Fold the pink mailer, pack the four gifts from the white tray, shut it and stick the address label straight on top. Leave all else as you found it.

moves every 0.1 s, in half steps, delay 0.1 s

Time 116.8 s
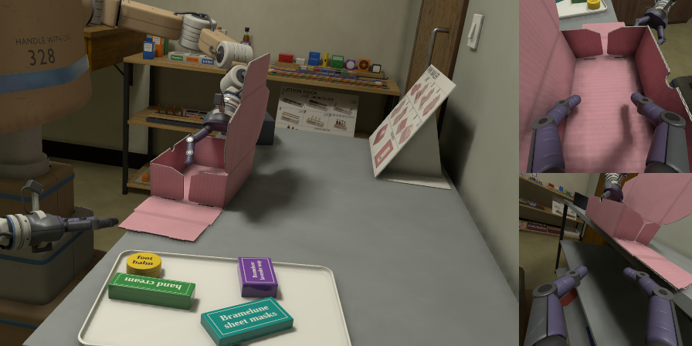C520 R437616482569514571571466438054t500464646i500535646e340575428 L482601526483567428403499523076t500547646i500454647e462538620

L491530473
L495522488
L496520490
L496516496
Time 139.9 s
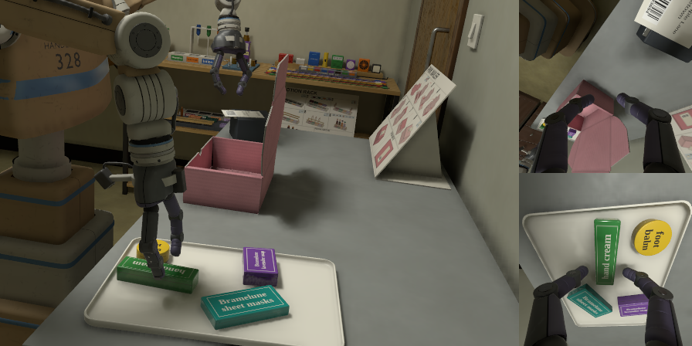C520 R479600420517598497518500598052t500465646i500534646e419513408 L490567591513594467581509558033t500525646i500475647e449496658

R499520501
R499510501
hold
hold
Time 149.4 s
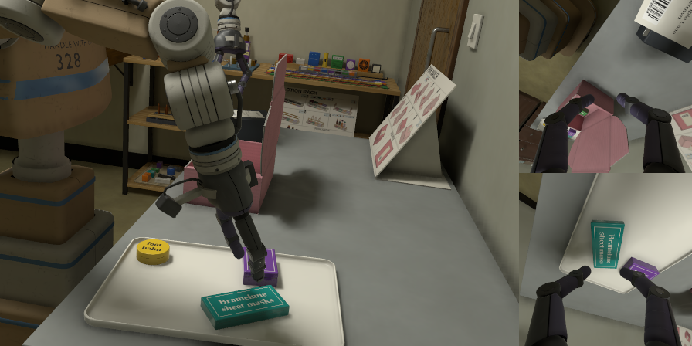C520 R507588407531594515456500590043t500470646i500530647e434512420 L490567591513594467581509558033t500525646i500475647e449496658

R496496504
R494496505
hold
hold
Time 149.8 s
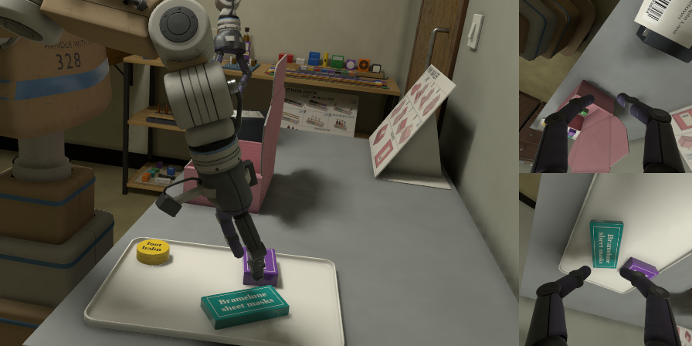C520 R507588407531594515456500590043t500470646i500530647e433511419 L490567591513594467581509558033t500525646i500475647e449496658

hold
R498504504t500492500i500508500
R499512501t500484500i500516500
R499518501
R499518501
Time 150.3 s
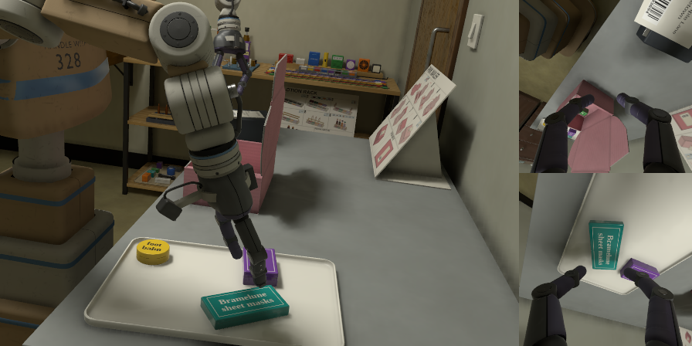C520 R507591407531594515456500590068t500457646i500541647e434513419 L490567591513594467581509558033t500525646i500475647e449496658

R499516501e513522505
R496516501
R496516501
R499516501
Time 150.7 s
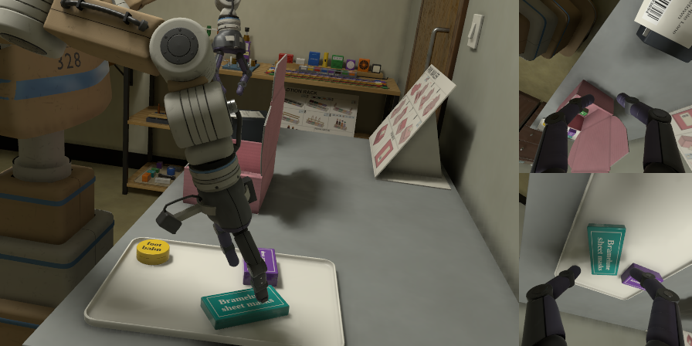C520 R507595407531594515456500590074t500454646i500545647e435516419 L490567591513594467581509558033t500525646i500475647e449496658

R499516501
R496518501
R497524503
R497530503
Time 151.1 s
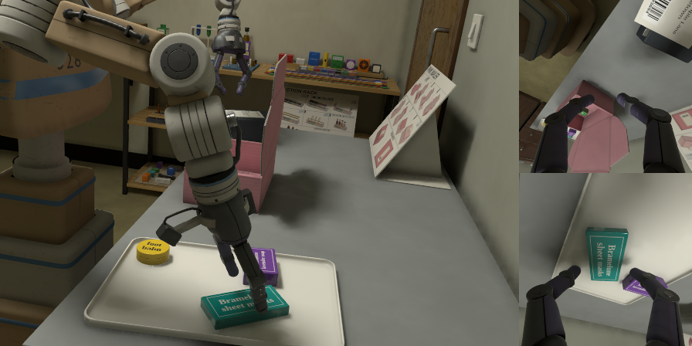C520 R508599407531594515456500590075t500454646i500545647e435519420 L490567591513594467581509558033t500525646i500475647e449496658

R497530503
R497522500
hold
R497500503
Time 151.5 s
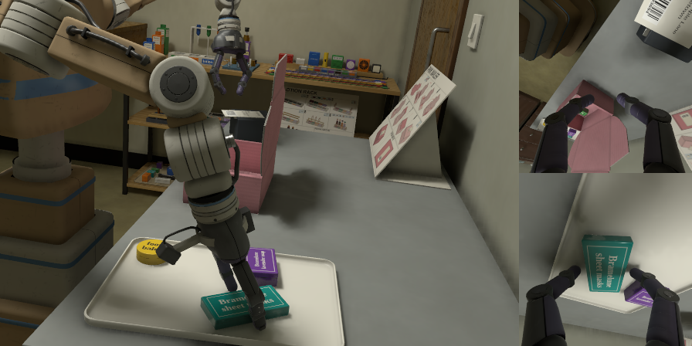C520 R508604407531594515456500590075t500454646i500545647e436522420 L490567591513594467581509558033t500525646i500475647e449496658

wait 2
Rt500505500i500495500
hold
Rt500505500i500495500
Rt500505500i500495500
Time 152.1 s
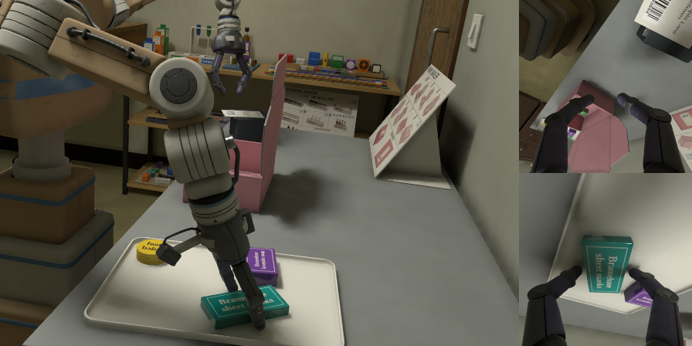C520 R508604407531594515456500590067t500458646i500542646e436522420 L490567591513594467581509558033t500525646i500475647e449496658

Rt500505500i500495500
Rt500505500i500495500
Rt500505500i500495500
Rt500505500i500495500
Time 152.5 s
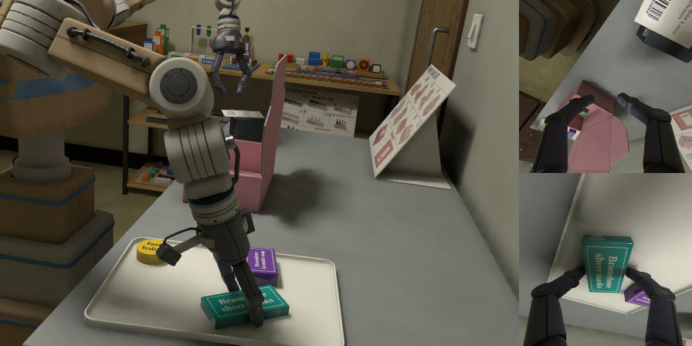C520 R508604407531594515456500590056t500464646i500537647e436522420 L490567591513594467581509558033t500525646i500475647e449496658

Rt500501500i500498500
Rt500504499i500493499
Rt500508498i500487498
Rt500510498i500484497
R496492501
R496462501t500511498i500484497
R494428505
R488402525500494500500
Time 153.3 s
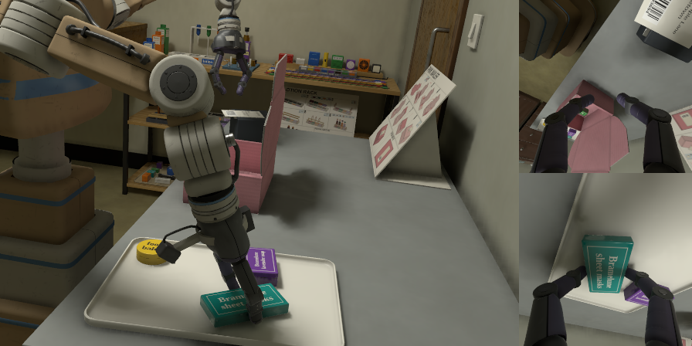C520 R508600407531594515456501590052t500466646i500535646e435518419 L490567590513594467581509558033t500525646i500475647e449496658

R478398550501488501500
R464426585500480503500
R453464611498474504500
R447484625497470503500
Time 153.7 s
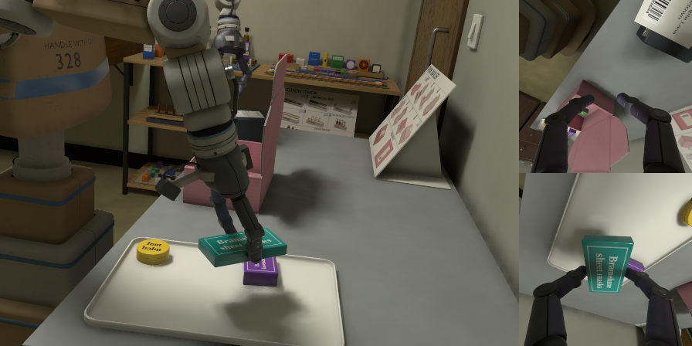C520 R503584419529594517447501585052t500466646i500535646e428508415 L489567591513594467581509558033t500525646i500475647e449496658

R445488632499470501500e486484494
R447490634500468503500
R447490631501468504500
R447490634501468504500
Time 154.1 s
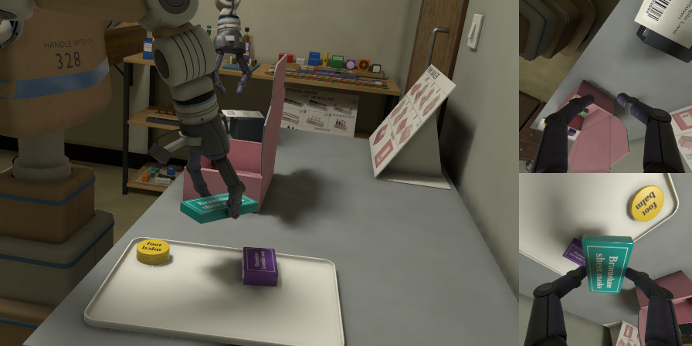C520 R493582446523595521430501571052t500466646i500535646e425505414 L489567591513594467581509558033t500525646i500475647e449496658

R451490633501468501500
R469494635501468501500
R490496637501468501500e561486566
R510498641504468502500e570486588
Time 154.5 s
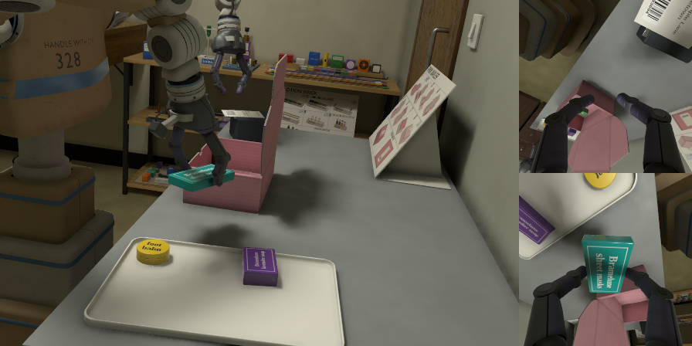C520 R485580473517595525416501554052t500466646i500535646e434503423 L489567591513594467581509558033t500525646i500475647e449496658

R521498638504468502500
R527498636503470500500
R530498638504470499500
R530498633506470497500
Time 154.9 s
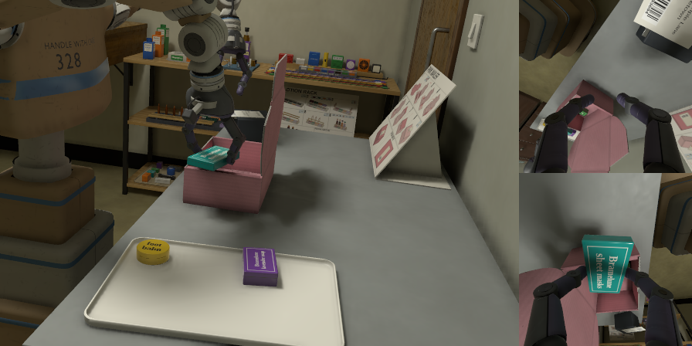C520 R490580501510595529406500535052t500466646i500535646e447502444 L490567591513594467581509558033t500525646i500475647e449496658

R529500634506470497500
R530508630503478497500
R531516621503484497500
R520512577
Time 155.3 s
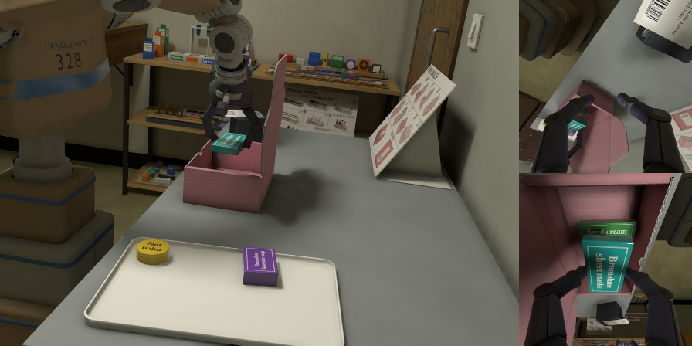C520 R496582529505594533401499517052t500466646i500535646e453505471 L490567591513594467581509558033t500525646i500475647e449496658

R507502529
R500496497500500497500
hold
hold
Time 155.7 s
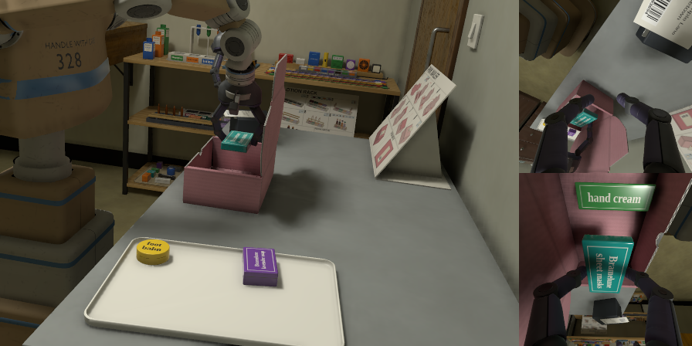C520 R499583536505594534401500514052t500466646i500535646e453506475 L490567591513594467581509558033t500525646i500475647e449496658

hold
hold
R496498496
R498498491
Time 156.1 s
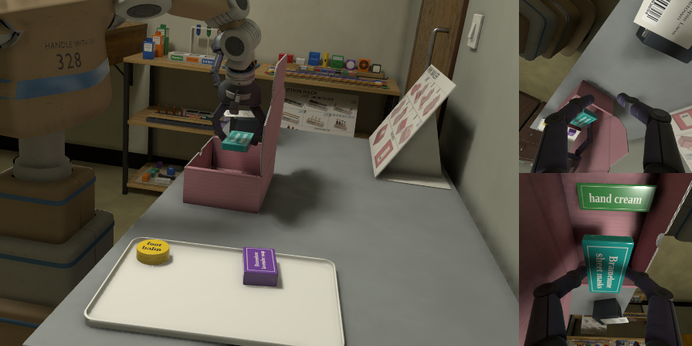C520 R499583536505594534401501514052t500466646i500535646e454506475 L490567591513594467581509558033t500525646i500475647e449496658

hold
hold
R496498498
hold
R496508498
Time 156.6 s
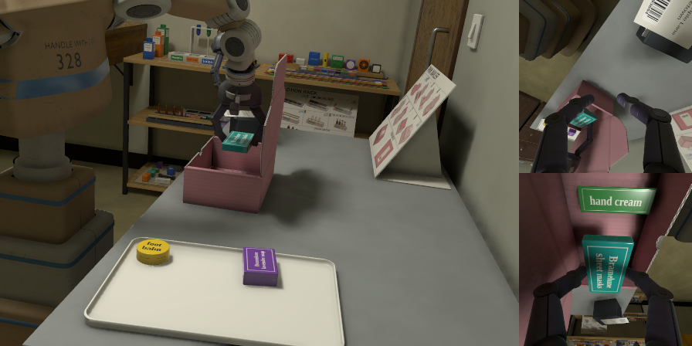C520 R499583535505594534401500514052t500466646i500535646e454506475 L490567591513594467581509558033t500525646i500475647e449496658

R496540498
R496572498
R496584498
R494576497
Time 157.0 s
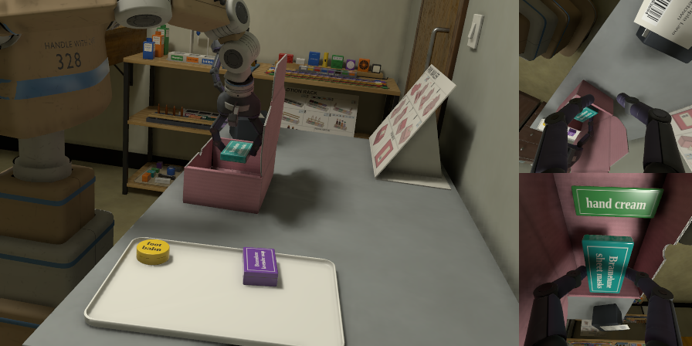C520 R498594535505594534401500514052t500466646i500535646e455514475 L490567591513594467581509558033t500525646i500475647e449496658

R496554498
R496534498
R496512498
hold
